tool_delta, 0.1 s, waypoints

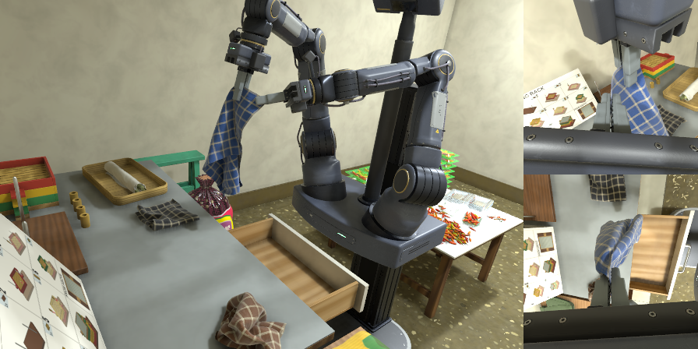R -45 189 954, -20 97 -15, 72 25 65, 2. L 10 192 930, -96 22 -16, -8 36 93, 2. Base. Camera 1390, 3 39 92, 100 -7 0

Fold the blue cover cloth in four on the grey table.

R500501500501501499503 L500500500500500500499 B500500500
